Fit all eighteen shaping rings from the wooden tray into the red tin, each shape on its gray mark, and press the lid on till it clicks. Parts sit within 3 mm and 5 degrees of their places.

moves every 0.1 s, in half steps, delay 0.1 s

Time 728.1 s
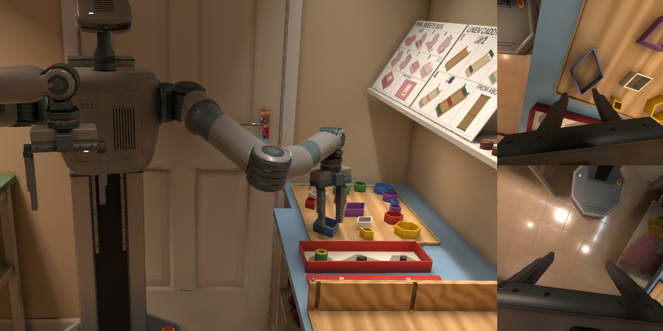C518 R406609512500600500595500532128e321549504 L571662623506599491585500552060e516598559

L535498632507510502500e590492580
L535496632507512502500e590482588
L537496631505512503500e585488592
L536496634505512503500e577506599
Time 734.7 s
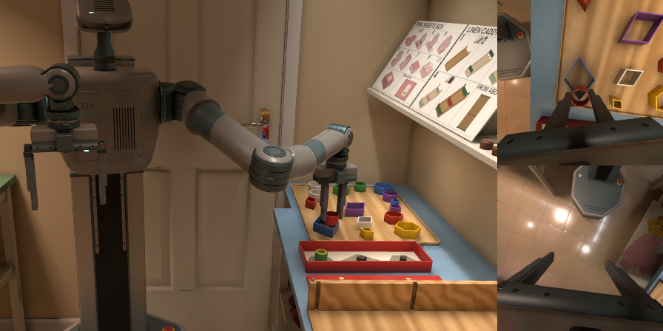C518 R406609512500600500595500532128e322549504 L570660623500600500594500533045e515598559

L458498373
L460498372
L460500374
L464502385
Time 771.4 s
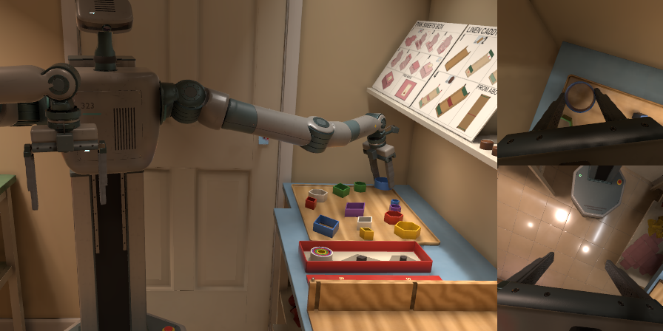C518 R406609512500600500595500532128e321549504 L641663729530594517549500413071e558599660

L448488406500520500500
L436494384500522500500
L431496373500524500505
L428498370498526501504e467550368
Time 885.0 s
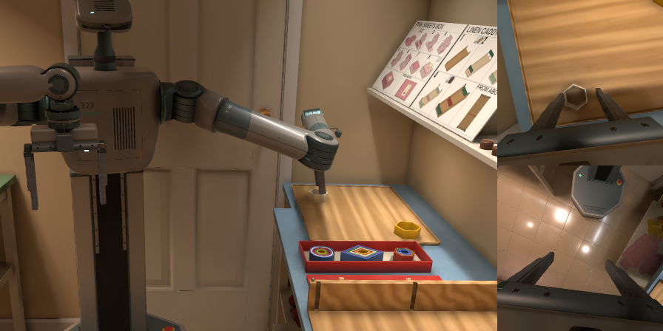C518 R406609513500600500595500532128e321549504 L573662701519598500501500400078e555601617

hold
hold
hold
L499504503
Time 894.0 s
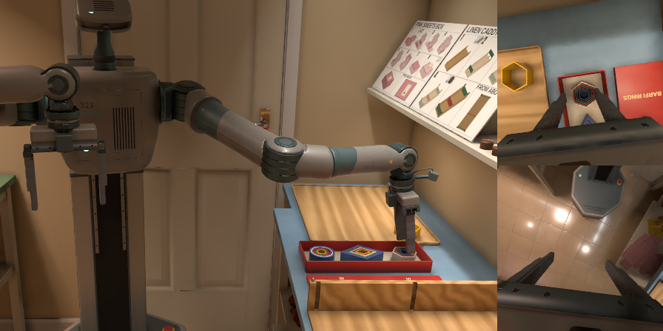C518 R406609512500600500595500532128e322548504 L620662588519598501505500400069e525593566

L541496619500512487500
L543496623499514485518
L543496625499514485500
L543496623499514485500
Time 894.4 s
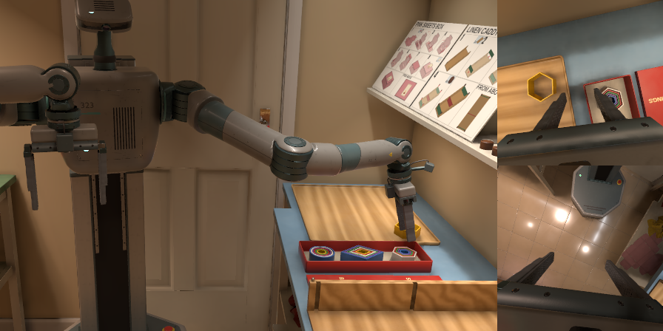C518 R406609512500600500595500532128e322548504 L627662606525597499498500400081e532595573

L537496612500512487500
L531496595501510489500
L522496566
L511496541501504496500
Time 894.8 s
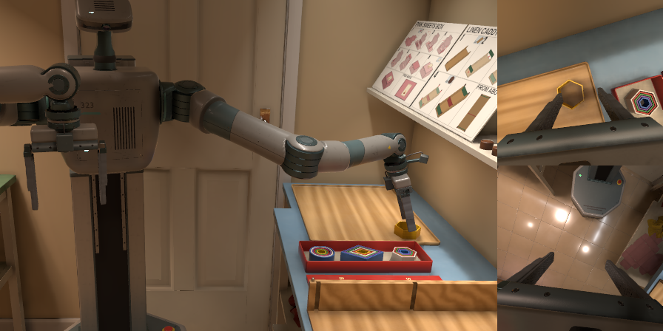C518 R406609513500600500595500532128e321549504 L634662625532595497490500400087e540596583

L504496518
hold
hold
hold
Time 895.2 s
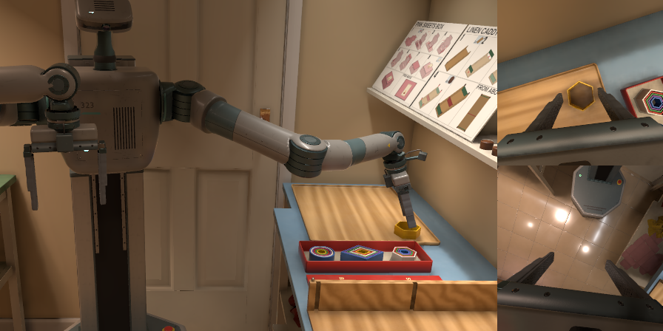C518 R406609512500600500595500532128e321549504 L635661630534594496489500401087e542597586

L499504503499500498500
L499514503
L499530503
L499540503
L498538501
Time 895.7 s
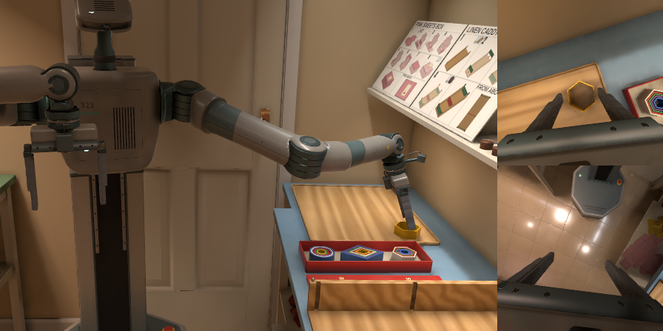C518 R406609512500600500595500532128e321549504 L636664631534594496489500401087e542598586

L498528501
L498516501
hold
L496500501
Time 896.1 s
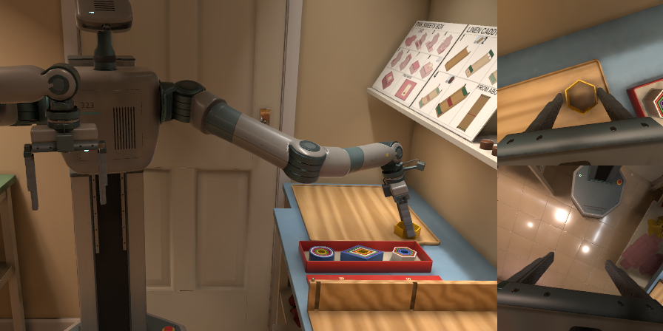C518 R406609512500600500595500532128e321549504 L636670631534594496489500401087e541601587

L496496501500500500479
hold
L498496501
hold
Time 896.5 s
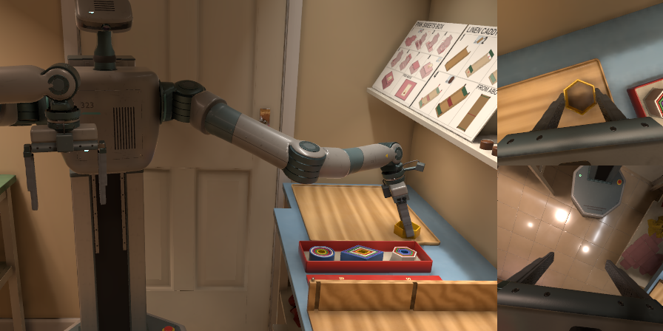C518 R406609512500600500595500532128e321549504 L635670631534594496489500401071e541601587

hold
L498496501500500500493
L498496501500500500504
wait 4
L497486503
L496470501
L496450501
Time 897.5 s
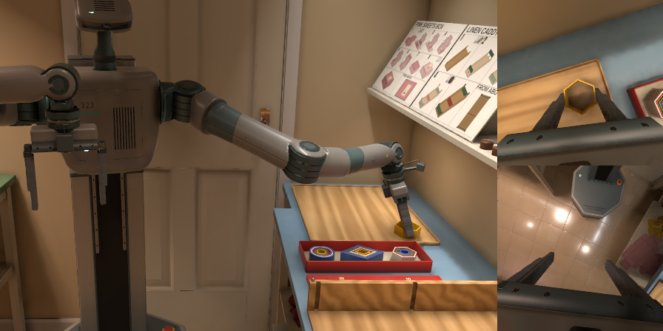C518 R406609512500600500595500532128e321549504 L636670631534594496489500401071e541601587

L496438495
L490446476500498500500
L480464452500494500500
L470482421500490500500
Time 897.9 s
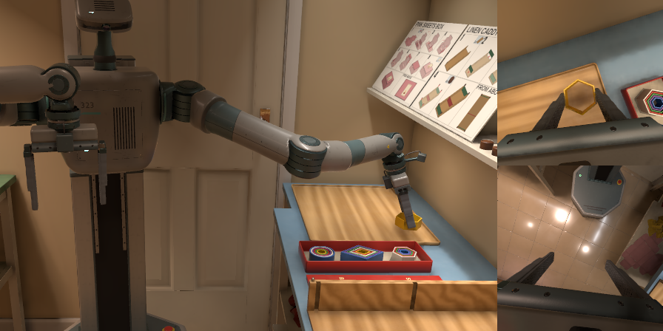C518 R406609512500600500595500532128e321549504 L635661629534594496489500401071e541596585

L462492397500488500500
L455496384500486500500
L454496378500486500500
L454498378500486500500
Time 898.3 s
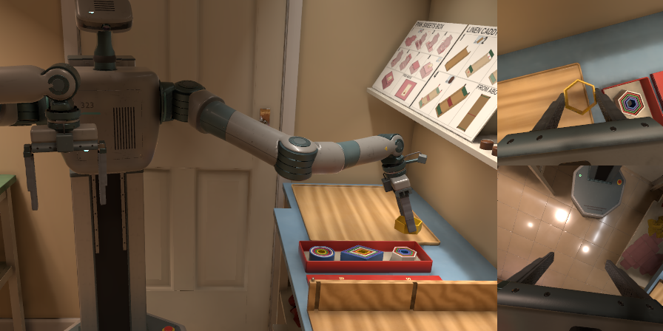C518 R406609512500600500595500532128e321549504 L630660614534594499495500400071e532595574

L454500380500488500500
L458502392500488500500
L464502409500490500500
L475500437500492500500
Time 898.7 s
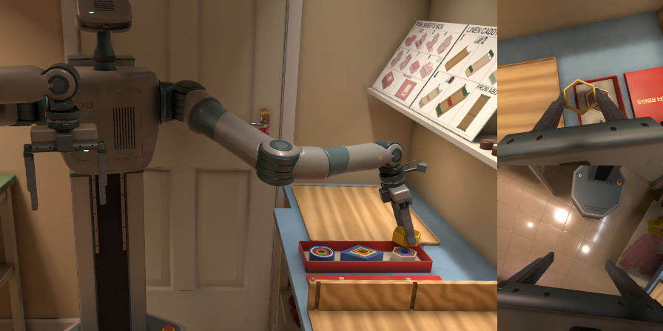C518 R406609512500600500595500532128e322548504 L622660593534594502503500400071e520595562

L484498463
L492498484
L496498495
hold
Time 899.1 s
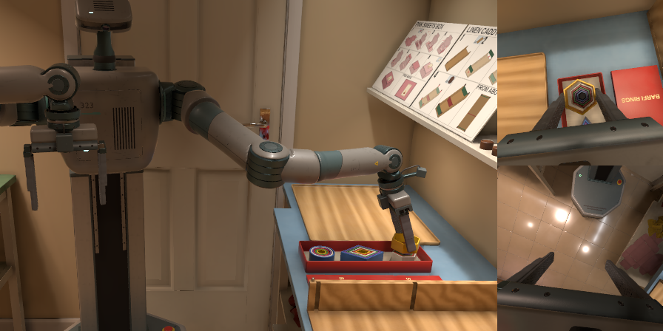C518 R406609512500600500595500532128e322548504 L619660585534594503507501400071e515595558

hold
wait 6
L498502501
L497508499
L497518499
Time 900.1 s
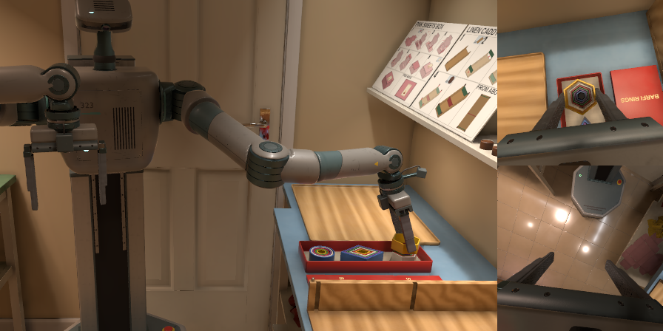C518 R406609512500600500595500532128e322548504 L619661585534594503506501400071e515595558

L497526499
L498534501
L498538501
L498534501
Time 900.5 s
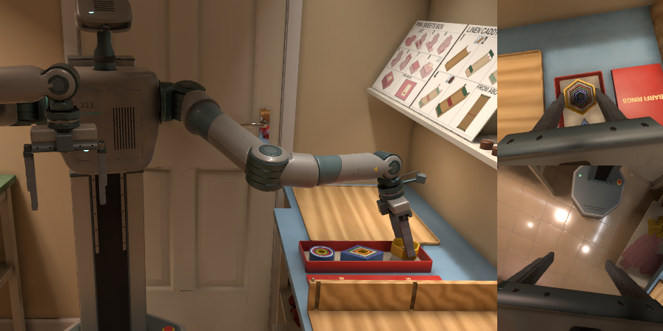C518 R406609512500600500595500532128e322548504 L619665584534594503507501400071e515597559

L498526501
hold
L496504501
hold
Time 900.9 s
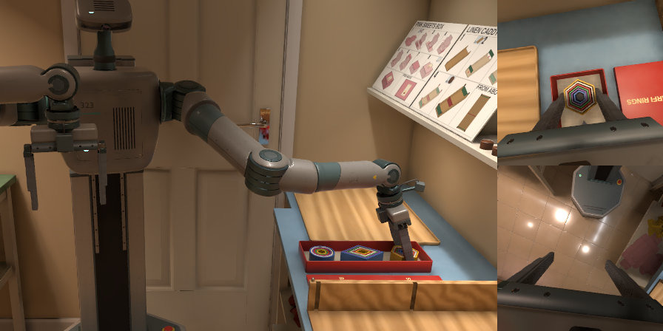C518 R406609512500600500595500532128e322548504 L619670584534594503507501400071e514601560

hold
hold
L499498503500500500510
L499498503500500500507
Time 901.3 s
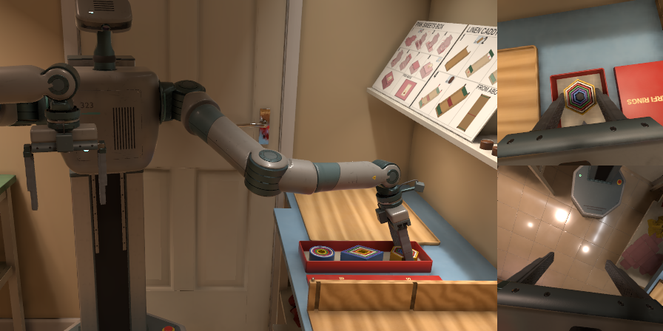C518 R406609512500600500595500532128e322548504 L619671584535594503507500400071e514601560

hold
L498496501
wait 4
L498486501
L498472501
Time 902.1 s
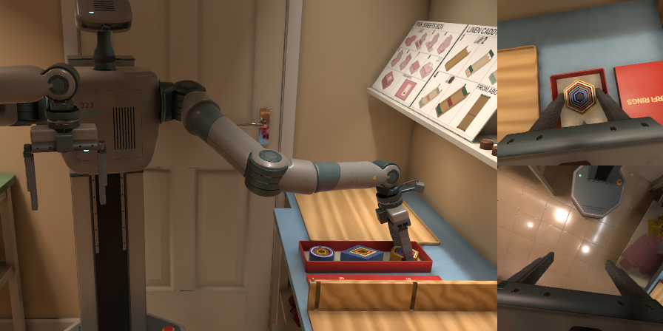C518 R406609512500600500595500532128e322548504 L619671584534594503507500400078e514601560

L496452501
L492442496
L482452478499500504500
L468472456499500511500
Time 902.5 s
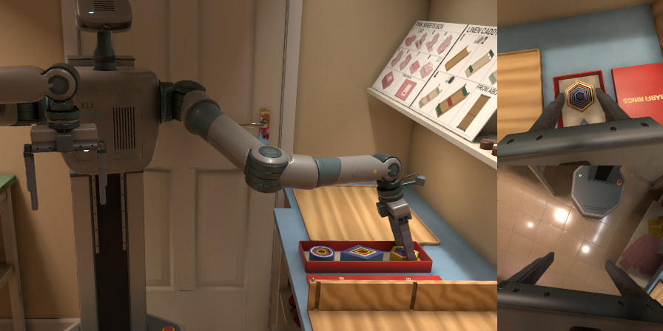C518 R406609512500600500595500532128e322548504 L619665584534594503507500400078e514597558

L451488428499500517500
L436496407499500523500
L427498394498502526500
L421498389499502528466
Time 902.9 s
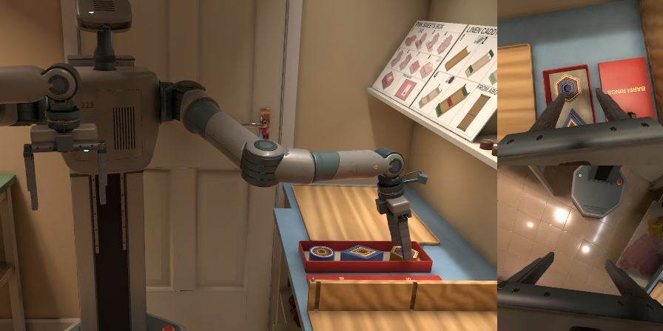C518 R406609512500600500595500532128e322548504 L612662573527596502507500400078e511593555

L421504389499502528500
L424508390498502526500
L431508401497500524500
L441504418496500520500
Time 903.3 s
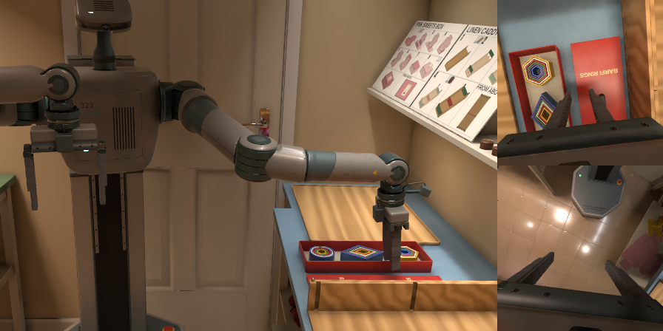C518 R406609512500600500595500532128e322548504 L600662554511599501505501400044e507589552

L458500442497500516500
L474498466
L487496485
hold
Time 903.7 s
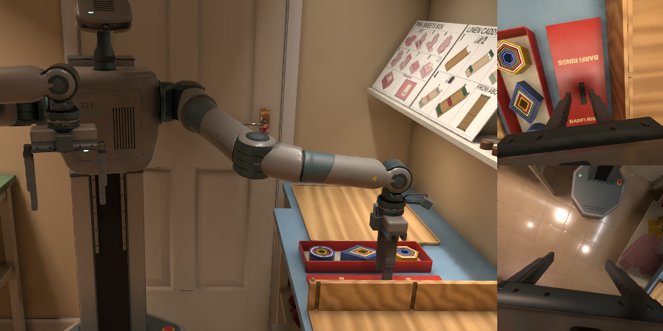C518 R406609512500600500595500532128e322548504 L592663543501600500505500400044e506587552

hold
L498498501
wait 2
L498504501
L498512501501500502500
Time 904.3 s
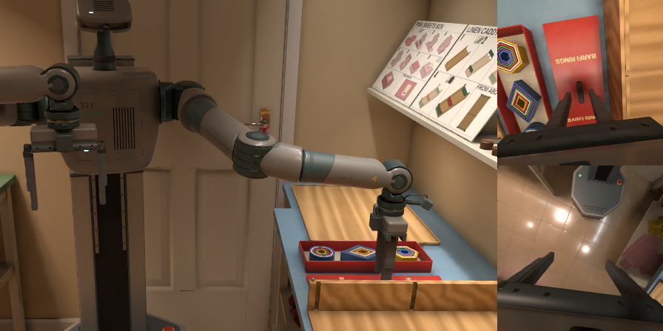C518 R406609512500600500595500532128e321548504 L591663542501600500505500400044e506587551

L496526501
L498536501
L499536503
L499528503
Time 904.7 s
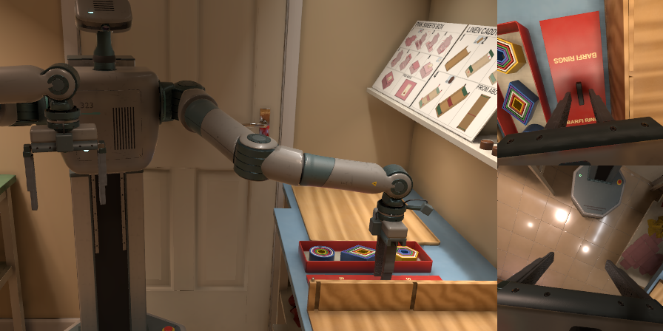C518 R406609512500600500595500532128e321548504 L591667542500600500505500400044e507589552

hold
hold
hold
L498498501500500500460
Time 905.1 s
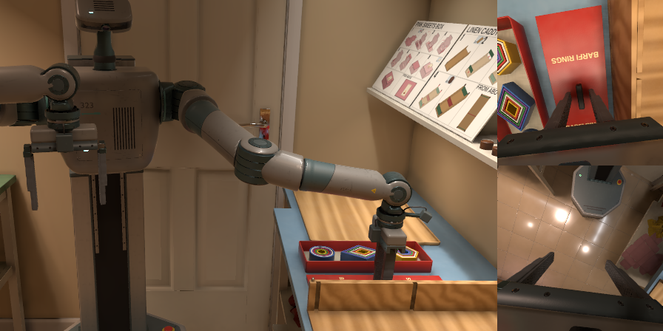C518 R406609512500600500595500532128e322548504 L591671542500600500505500400044e508591553

L498498501500500500460
L499498503500500500467
hold
hold
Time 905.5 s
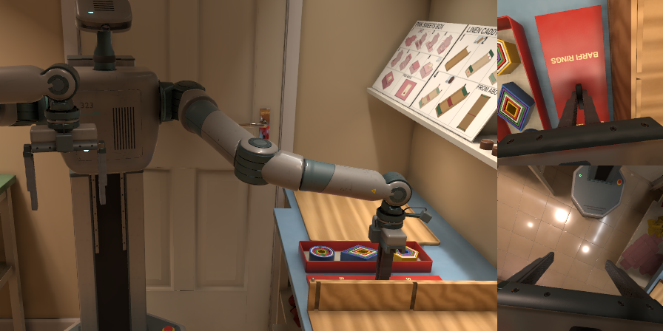C518 R406609512500600500595500532128e322548504 L591671542500600500505500400014e508591553

hold
L499486503
L498470501
L498446501
L498430501
L497426503
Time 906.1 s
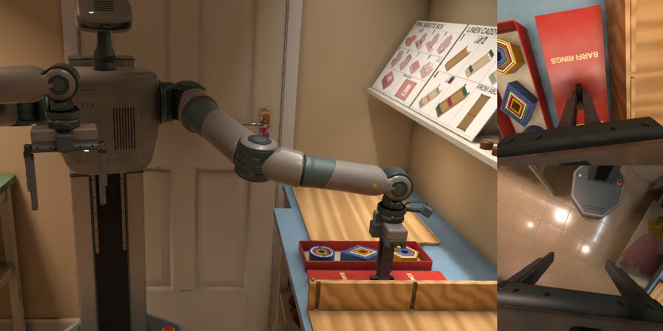C518 R406609512500600500595500532128e322548504 L591666542500600500505500400014e507589552

L496434508e499478496
L496456527502500499500e492492496
L494476551504500499500e490502495
L488494580506498498500
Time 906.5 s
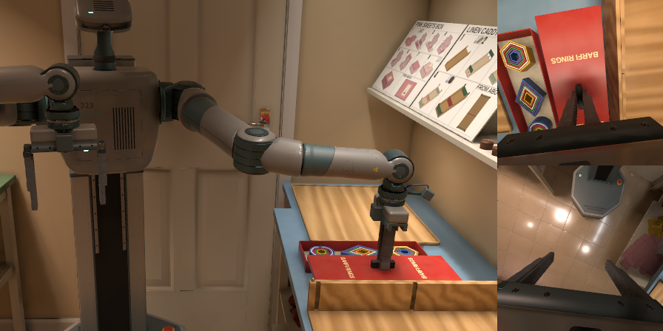C518 R406609512500600500595500532128e322548504 L591657544500600501505501400014e506584551

L485500602508498497500
L485502608509498497500
L488500597509498497500
L491498568
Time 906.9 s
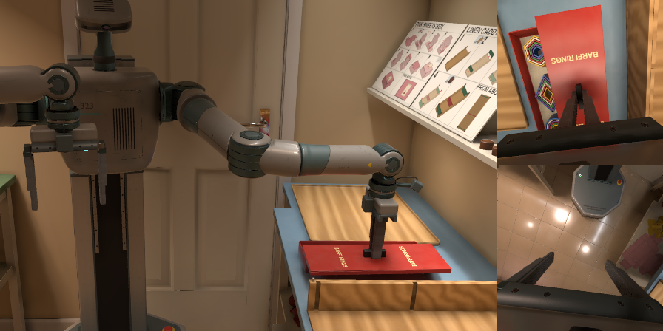C518 R406609512500600500595500532128e322549504 L589657560502600504506504400014e503586550

L493498542506500500500
hold
hold
hold
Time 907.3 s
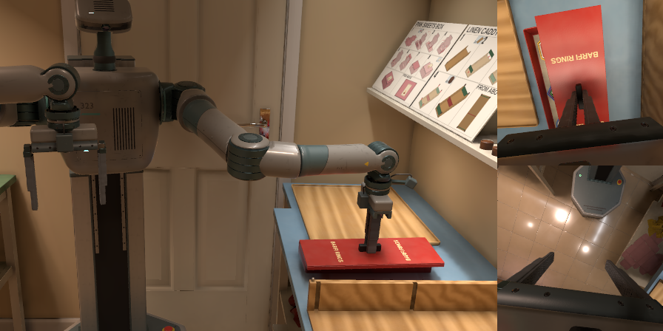C518 R406609512500600500595500532128e322549504 L588657567502600508506508400014e503588549

L499496503
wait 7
L498496507499498503500
L497496516
L495500529
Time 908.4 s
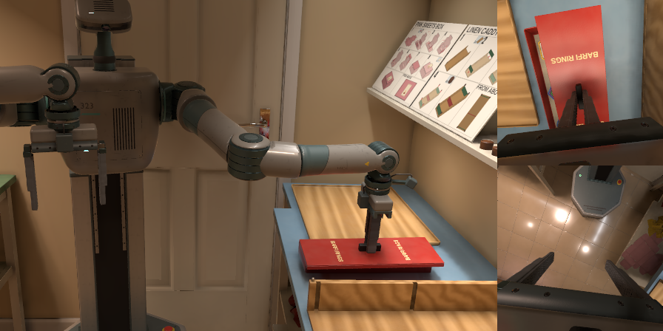C518 R406609512500600500595500532128e322549504 L588657567501600508507507401014e503588550

L495504542
L495508548
L495510548
L495510544501500502500
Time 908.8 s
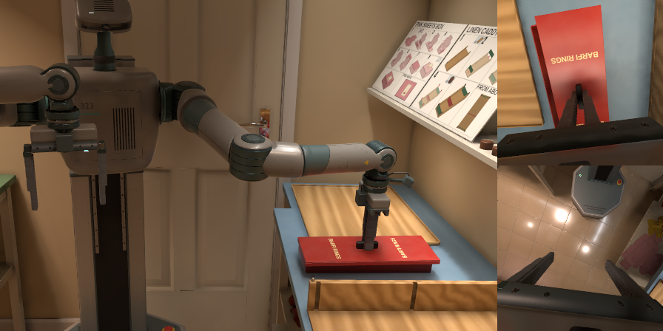C518 R406609512500600500595500532128e322549504 L588658574501600507507507400014e504588550

L496508539
L496504533
L496502527
L497498518
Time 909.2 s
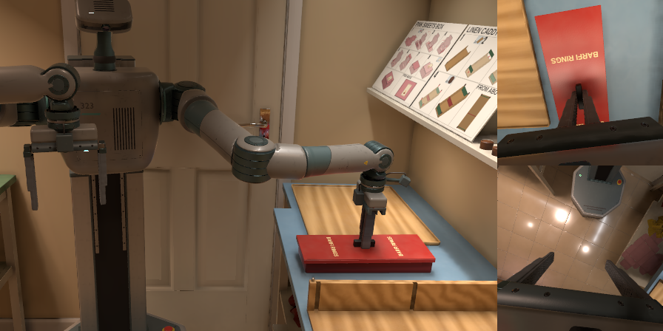C518 R406609512500600500595500532128e322549504 L587660580500600507507507400014e506590551

L498498513
L501496510
L506496506
L508496504
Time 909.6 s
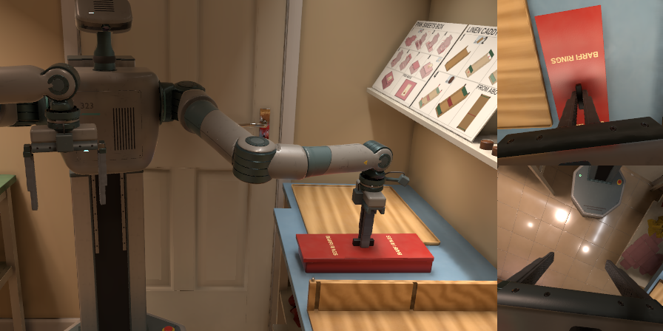C518 R406609512500600500595500532128e322549504 L587661582500600507507507401014e506590552

L509498503497500499500
L505502503494500500500
L503506503492500501500
L501506502491500503500
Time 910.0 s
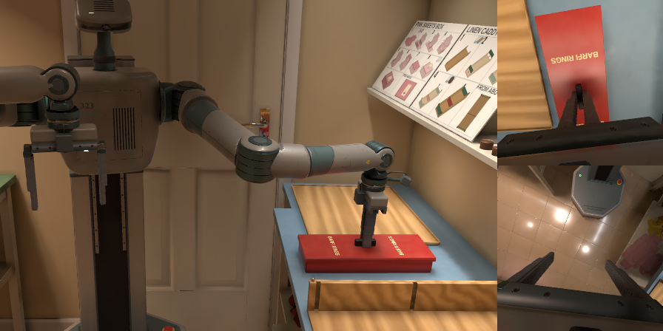C518 R406609512500600500595500532128e322549504 L589661582500600505507505400014e508590553

L501508502491500503500
L499506503
L498504501
L498502501497500499500
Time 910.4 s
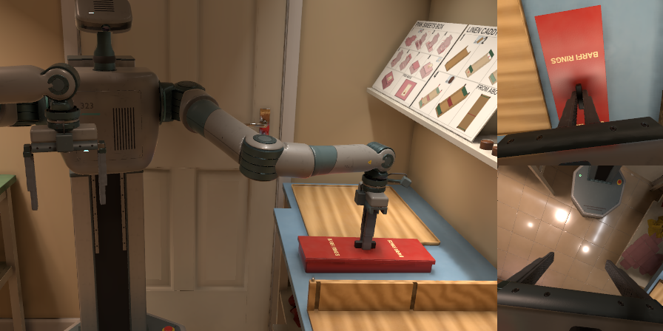C518 R406609512500600500595500532128e322549504 L589663582497600501507501400014e511589554

hold
hold
hold
L499500503
L498502501
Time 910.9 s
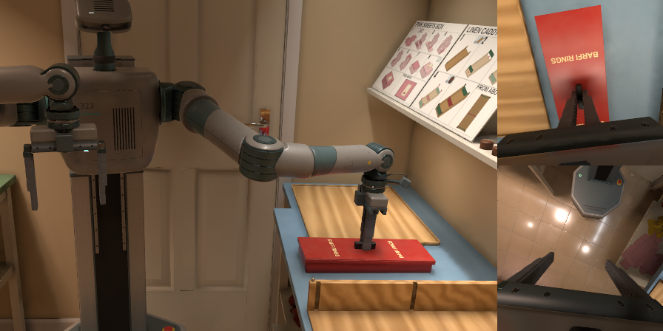C518 R406609512500600500595500532128e322549504 L589663582498600500507500400014e510590554

L498506501
L499510503
L499514503
L499518503
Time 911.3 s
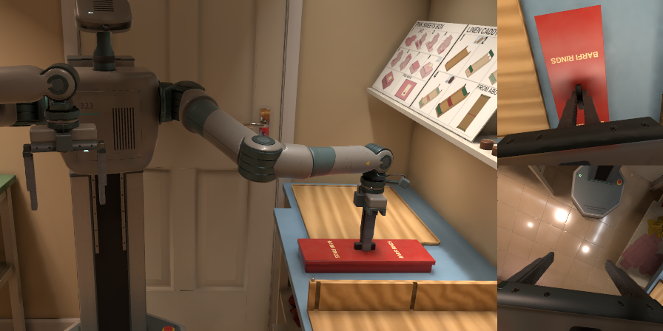C518 R406609512500600500595500532128e322549504 L589664582499600500507500400014e510590554

L499520503
L499524503
hold
hold
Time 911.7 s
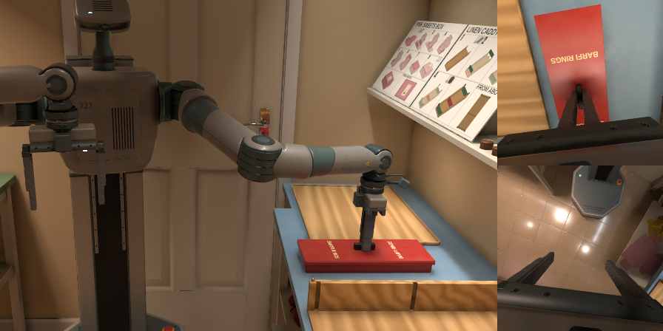C518 R405609512500600500595500532128e322549504 L589664582499600500507500400014e510590554

hold
L498514501
L498504501
L498498501
L496492501
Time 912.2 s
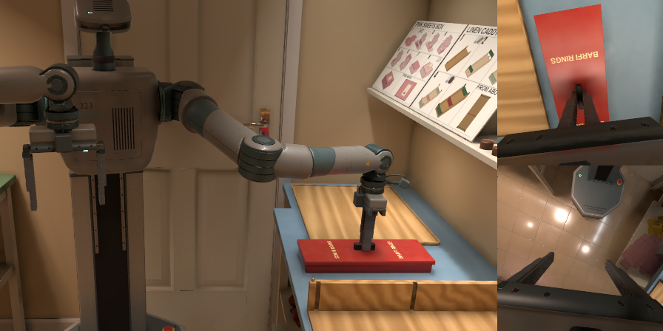C518 R406609512500600500595500532128e322549504 L589664582498600500507500400014e510590554

L496490501
hold
hold
hold
hold
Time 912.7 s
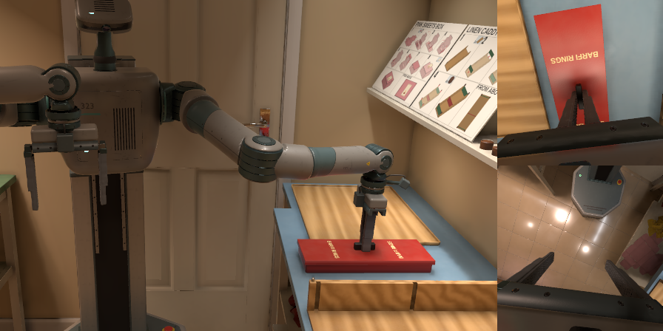C518 R406609512500600500595500532128e322549504 L588664582498600500507500400014e510590554

L499494503
L499498503500500500537
hold
hold
hold
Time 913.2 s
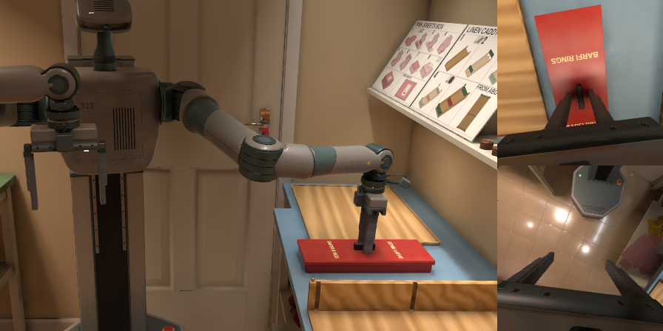C518 R406609512500600500595500532128e322548504 L589664582498600500507500400051e510590554

L498498501
L498486501
L498470501
L496446501
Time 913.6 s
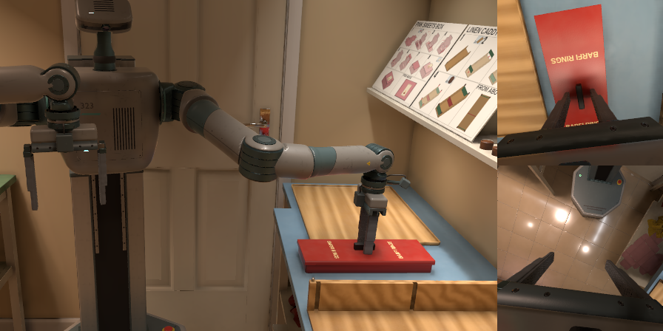C518 R406609512500600500595500532128e322549504 L589664582498600500507500400051e510590554

L493426504
L480412511
L458410520
L430412531
